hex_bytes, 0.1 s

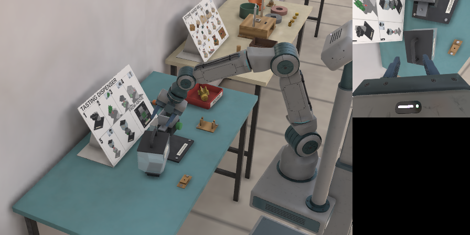R -57 1060 1504, -44 89 9, 88 45 -16, 55. Base. Camera 2092, 0 57 82, 100 0 0

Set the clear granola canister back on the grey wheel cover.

7F180A853800800800809800800800
